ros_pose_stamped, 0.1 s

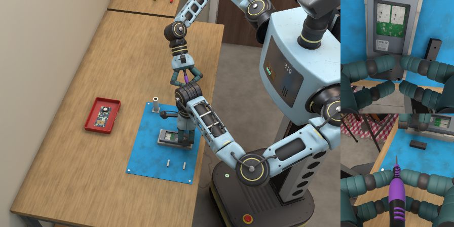R 350 -188 81, 1 75 -66, 98 -13 -13, 3, tips 18 -10 107, 19 9 108, -19 5 109, -19 -4 109. L 412 -34 25, 0 0 -100, -38 -93 0, 3, tips 19 10 109, 19 -10 109, -19 -10 109, -19 10 109. Base. Camera 707 680 1135, -19 -59 -79, -95 31 0
right_pose: {position: {x: 0.3497, y: -0.1884, z: 0.0806}, orientation: {x: -0.702, y: -0.582, z: -0.266, w: 0.312}}
right_gripper: {position: 0.0029}
right_thumb: {thumb_x: 0.0179, thumb_y: -0.0098, thumb_z: 0.1071}
right_index: {index_x: 0.0186, index_y: 0.0093, index_z: 0.1076}
right_middle: {middle_x: -0.0186, middle_y: 0.0049, middle_z: 0.1087}
right_ring: {ring_x: -0.0186, ring_y: -0.0044, ring_z: 0.1089}
left_pose: {position: {x: 0.4122, y: -0.0341, z: 0.0251}, orientation: {x: -0.981, y: 0.193, z: 0.000, w: 0.001}}
left_gripper: {position: 0.0035}
left_thumb: {thumb_x: 0.0186, thumb_y: 0.0100, thumb_z: 0.1092}
left_index: {index_x: 0.0186, index_y: -0.0097, index_z: 0.1093}
left_middle: {middle_x: -0.0186, middle_y: -0.0103, middle_z: 0.1092}
left_ring: {ring_x: -0.0186, ring_y: 0.0099, ring_z: 0.1092}
base: {forward: 0.0000, left: 0.0000, turn_left: 0.000}

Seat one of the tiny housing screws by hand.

right_pose: {position: {x: 0.3495, y: -0.1883, z: 0.0806}, orientation: {x: -0.702, y: -0.582, z: -0.266, w: 0.312}}
right_gripper: {position: 0.0000}
right_thumb: {thumb_x: 0.0172, thumb_y: 0.0001, thumb_z: 0.0983}
right_index: {index_x: 0.0266, index_y: -0.0057, index_z: 0.0936}
right_middle: {middle_x: -0.0186, middle_y: -0.0131, middle_z: 0.0922}
right_ring: {ring_x: -0.0186, ring_y: 0.0136, ring_z: 0.0916}
left_pose: {position: {x: 0.4114, y: -0.0340, z: 0.0237}, orientation: {x: -0.981, y: 0.193, z: 0.000, w: 0.001}}
left_gripper: {position: 0.0034}
left_thumb: {thumb_x: 0.0186, thumb_y: 0.0102, thumb_z: 0.1093}
left_index: {index_x: 0.0186, index_y: -0.0099, index_z: 0.1095}
left_middle: {middle_x: -0.0186, middle_y: -0.0096, middle_z: 0.1097}
left_ring: {ring_x: -0.0186, ring_y: 0.0104, ring_z: 0.1094}
